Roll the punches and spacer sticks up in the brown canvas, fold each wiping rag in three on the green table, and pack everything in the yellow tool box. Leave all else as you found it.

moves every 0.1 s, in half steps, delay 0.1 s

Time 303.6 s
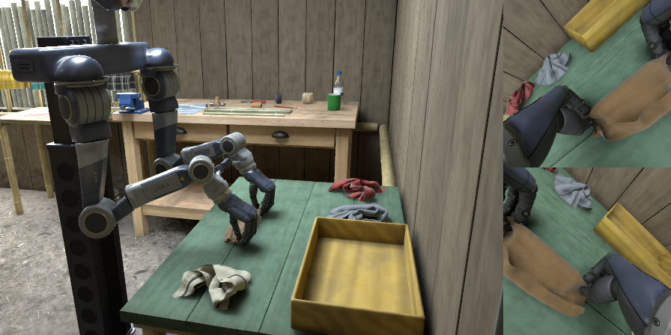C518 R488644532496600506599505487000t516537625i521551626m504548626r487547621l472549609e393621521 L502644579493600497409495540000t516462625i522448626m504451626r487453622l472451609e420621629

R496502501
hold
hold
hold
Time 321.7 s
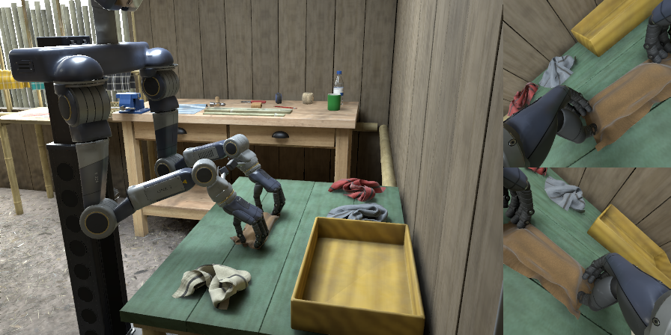C518 R493644530501600507599500483025t515527624i521566625m504566625r488567622l472569609e394620519 L507644576498600493407500536024t516473624i521434625m504434625r487432621l472431610e422621628

Rt500501500i501500500r500499500l500499500 Lt499500500m501500500l501502500
Rt500505500i500495500m500496500r500495500l500495500 Lt499495500i500504500m500505500r500505500l501506500
hold
Rt500505500i500495500m500496500r500495500l501495500 Li500505500r500505500l500506500
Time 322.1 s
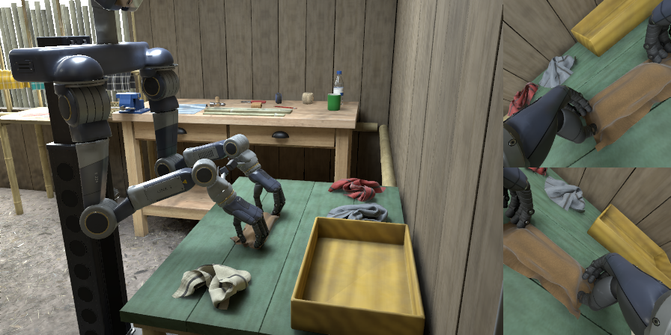C518 R493644530501600507599500483023t515528624i521566625m504566625r488566622l472568609e394620519 L507644576498600493407500536023t515472624i521434625m504435625r487433621l473433610e422621628

Rt500504500i500494500m500496500r500495500l501495500 Lt500496500i500505500m500504500r500505500l500506500
Rt500504500i500494500m500496501r500495500l500495500 Lt500496500i500505500m500504500r500505500l500506500
Rt500504500i500494500m500496501r500495500l500496500 Lt500496500i500505500m500504500r500505500l500506500
Rt500504500i500493499m500495500r500495500l500496500 Lt500495500i500505500m500504501r500505500l500506500
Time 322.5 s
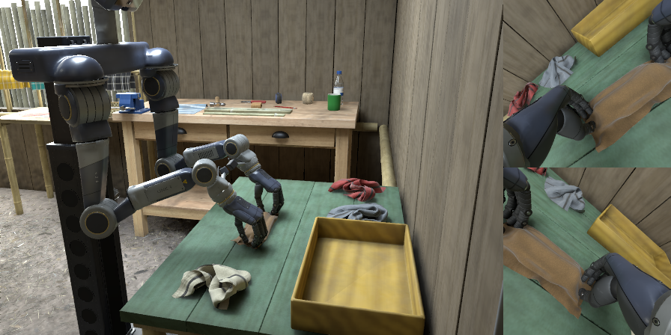C518 R493644530502600507599500483012t515534624i521560626m504560625r488559622l473561609e394620519 L507644576498600493407500536011t515467624i521440626m504441625r487440622l473441610e422621628

Rt500505500i500492499m500494500r500495500l500496500 Lt500495500i500506500m500504501r500505500l500506499
Rt500505500i499493499m500494500r500495500l500496500 Lt500495500i500506500m500504500r500505500l500506499
Rt500506500i499493499m500495500r500495500l500496500 Lt500494500i500507500m500505500r500505500l500505500
Rt500507500i500494499m500494500r500495500l500495500 Lt500493500i500508499m500506500r500505500
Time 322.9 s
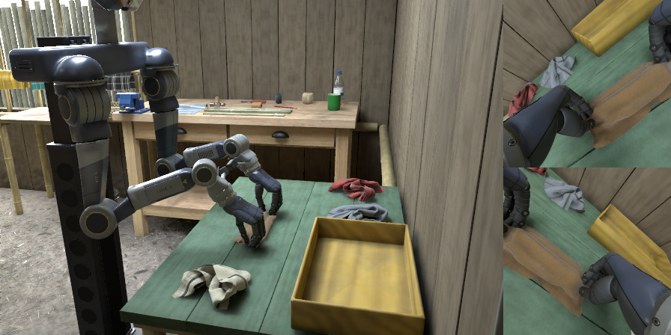C518 R493644530501600507599500483001t515537625i521553626m504553626r488552622l472556609e394620519 L507644576498600493407501536003t515463625i521445627m504445626r487447622l472449609e422621628

Rt500509499i500494498m500494499r500495500l500495500 Lt500492499i500508498r500505500
Rt501511497m500497499l500495500 Lt500496498i499505498m500507499
Rt502523491i498488495m500494496 Lt501488496i499508497m500503498
Rt503532486i498482493m501491495 Lt502477491i498514495m500506496
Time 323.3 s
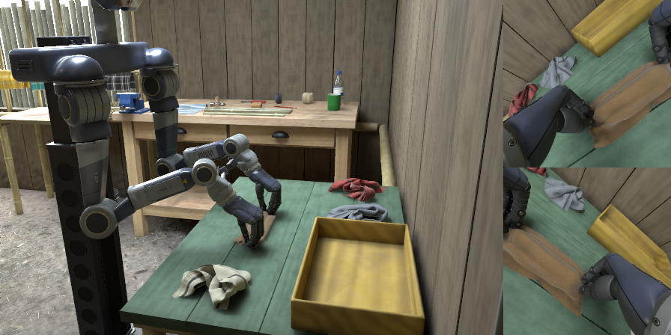C518 R493644530501600507599500483000t515538626i522552626m504551627r487547622l472550609e394620519 L507644576498600493407501536000t515462626i522448626m504449627r487452622l472451610e422621628

Rt503534484i498481492m501490495 Lt503467485i498519492m501507495
Lt503467485
R499504498
Ri500481492 L500506503i499520491
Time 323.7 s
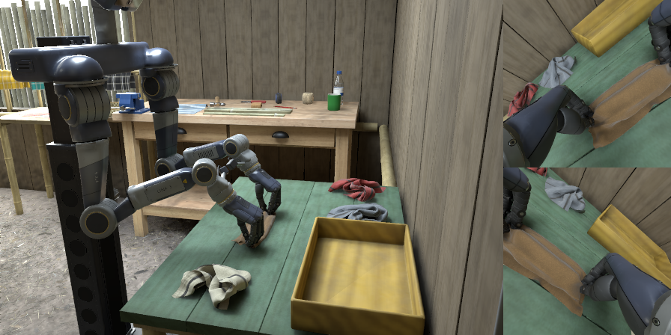C518 R493644530501600507599500483000t515540625i519552626m504551626r488547622l472549609e394620519 L507644576498600493407501537000t514460625i520447626m504451625r487453622l472451610e422621628

R500506500
L500506503
hold
Rt502532485 L500506500
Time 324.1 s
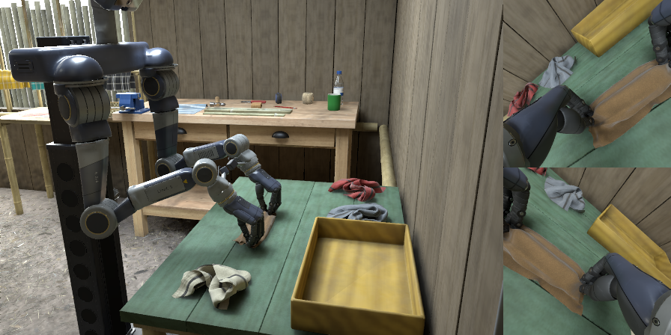C518 R493644530501600507599500483000t516541625i523552626m504550626r488547622l472549609e395620519 L507644576498600493407500536000t515459625i521447626m505450625r487453622l472451610e423621628

R500504503500500500500
hold
hold
hold
